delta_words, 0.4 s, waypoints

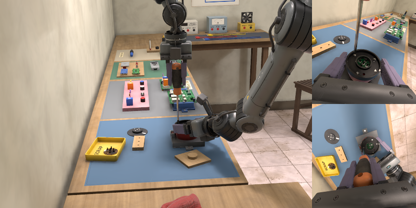R 54 335 1159, 1 100 -1, 100 -1 -9, 33. L 86 486 1154, -48 31 82, 86 -1 51, 81. Base. Camera 544, -1 33 94, 100 4 0

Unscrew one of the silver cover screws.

R right 1 down 3 away 1 cw 48 close 13 L right 0 tipaway 0 close 9 B500500500
